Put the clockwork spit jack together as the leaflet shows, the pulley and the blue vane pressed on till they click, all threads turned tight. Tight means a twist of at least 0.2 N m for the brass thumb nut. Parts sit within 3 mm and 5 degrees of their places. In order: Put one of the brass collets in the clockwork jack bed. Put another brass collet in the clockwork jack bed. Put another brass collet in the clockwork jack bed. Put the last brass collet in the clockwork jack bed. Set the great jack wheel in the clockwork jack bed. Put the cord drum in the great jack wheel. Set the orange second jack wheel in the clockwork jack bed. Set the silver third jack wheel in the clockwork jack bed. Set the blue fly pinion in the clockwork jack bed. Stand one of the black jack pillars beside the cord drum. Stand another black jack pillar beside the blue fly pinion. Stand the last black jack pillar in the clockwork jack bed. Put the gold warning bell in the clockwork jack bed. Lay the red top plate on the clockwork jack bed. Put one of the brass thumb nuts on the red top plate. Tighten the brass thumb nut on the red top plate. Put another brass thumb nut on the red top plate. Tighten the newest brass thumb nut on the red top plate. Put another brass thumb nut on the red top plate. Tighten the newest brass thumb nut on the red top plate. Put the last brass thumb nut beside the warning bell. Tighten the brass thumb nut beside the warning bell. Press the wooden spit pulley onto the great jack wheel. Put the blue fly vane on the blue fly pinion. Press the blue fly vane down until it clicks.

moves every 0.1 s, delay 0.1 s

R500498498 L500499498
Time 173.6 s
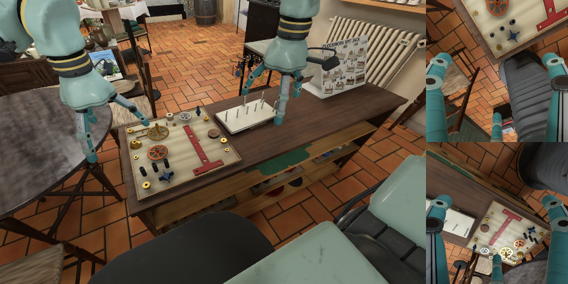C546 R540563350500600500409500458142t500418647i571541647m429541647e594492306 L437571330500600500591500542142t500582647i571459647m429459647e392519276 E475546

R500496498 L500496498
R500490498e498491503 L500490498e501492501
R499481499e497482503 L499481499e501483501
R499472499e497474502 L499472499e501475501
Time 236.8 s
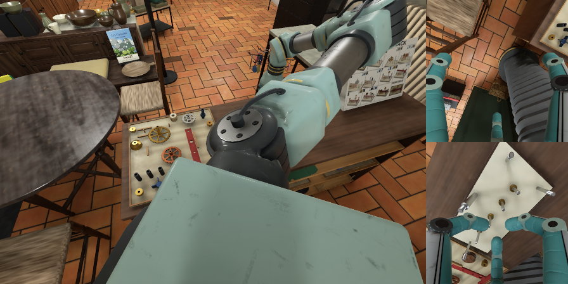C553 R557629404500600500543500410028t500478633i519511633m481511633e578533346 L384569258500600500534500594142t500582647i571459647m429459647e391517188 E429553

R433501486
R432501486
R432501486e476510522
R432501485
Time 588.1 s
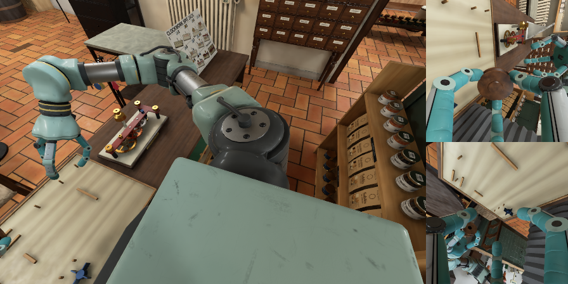C553 R395607313482585450597505474071t500456646i538522646m462522646e473566365 L373613269528556578478425562046t500529646i528484646m472484646e394582161 E429553

R524503534532500489500 L512518507468499511500
R524503533531500489500 L512518507468499511500
R522503530529500490500 L511519507468500511500
R517502523523500492500 L511520507468500511500
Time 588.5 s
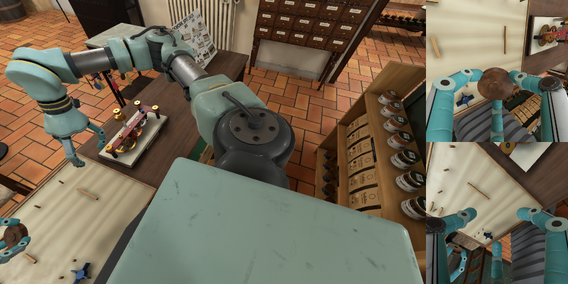C553 R404609326494599484597501475071t500456646i538522646m462522646e471554366 L377621271519584551486451586046t500528646i528483646m472484646e388569171 E429553

R510500512 L511520507468500512500
L511521507469500511500
L510521506471500511500
L509525505477500509500
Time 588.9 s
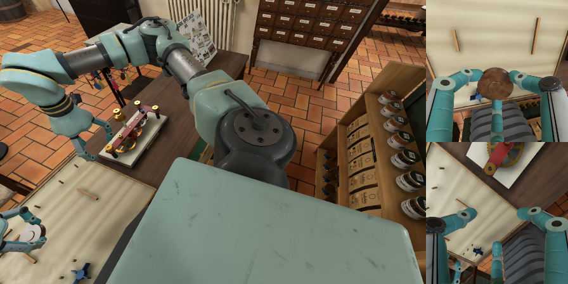C553 R407610331500600500597500475071t500456646i538522646m462522646e470549365 L380629272506598516491484598046t500528646i528483646m472484646e386558191 E429553

L507531504
L506537502494500502500
L504540499
L502539499
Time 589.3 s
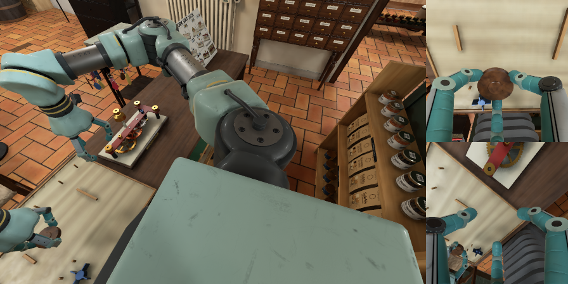C553 R407610331500600500597500476071t500456646i538522646m462522646e469548364 L382641273500600500491500600046t500528646i528483646m472484646e389559205 E429553

L502536499
L502530499
L501522499
L501515499
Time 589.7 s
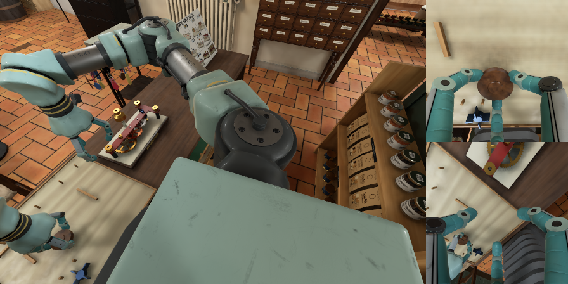C553 R407610331500600500597500476071t500456646i538522646m462522646e469548365 L382653273500600500491501600046t500528646i528483646m472484646e391568208 E429553

L501512499
L501508499
hold
hold
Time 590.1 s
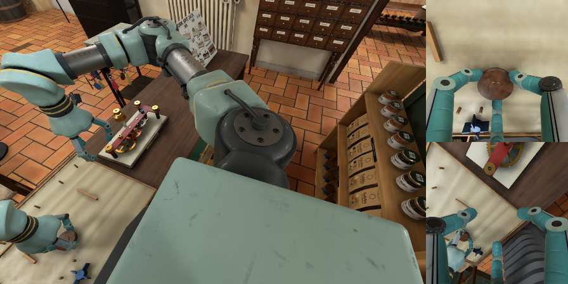C553 R407610331500600500597500476071t500456646i538522646m462522646e469549365 L382657273500600500491500600046t500528646i528483646m472484646e392571208 E429553

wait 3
R500499498
hold
R501499498
R501499498
hold
hold
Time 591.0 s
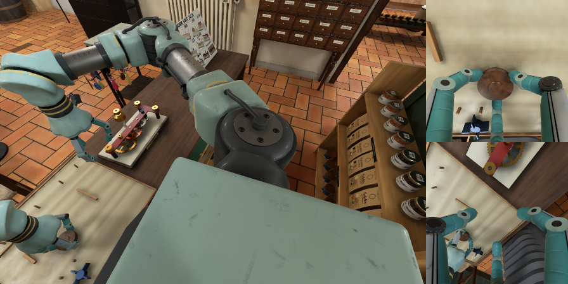C553 R407610331500600500597500476071t500456646i538522646m462522646e469549365 L382657273500600500491500600046t500528646i528483646m472484646e392571209 E429553

Lt500490497i485508495m516508494
Lt500497499i495503499m506503499
Lt500501500i501500500m499500500
Lt500502500i502499500m498499500
Lt500503500i502498500m497498500
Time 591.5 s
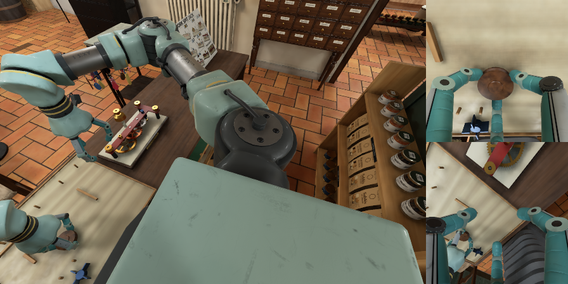C553 R407610331500600500597500476071t500456646i538522646m462522646e469549364 L382657273500600500491500600049t500530646i529483646m471483646e392571209 E429553

Lt500504500i503497500m496498500
Lt500514500i511493500m488493500
Li514492500m486492500
Li514492500m486492500
